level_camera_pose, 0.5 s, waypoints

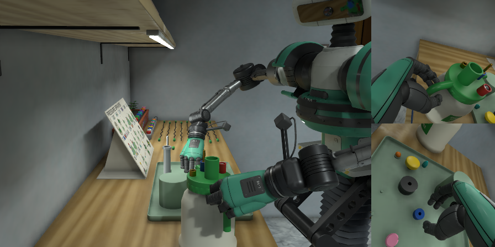R 42 418 1101, 1 100 0, -26 1 -97, 32, tips 15 23 124, 24 71 125, 6 70 125, -10 40 66, -22 39 60. L 89 295 674, -15 59 79, 97 -7 24, 20, tips 15 -29 124, 24 -64 126, 6 -65 125, -10 -41 66, -22 -39 60. Base. Camera 474, 0 20 98, 100 -1 0
R511605525501600500474501403032t500500500i500500500m500500500r500500500l500500500 L522574418485559579597493524020t500500500i500500500m500500500r500500500l500500500 B500500500

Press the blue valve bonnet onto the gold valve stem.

R513613524500600501474501403032
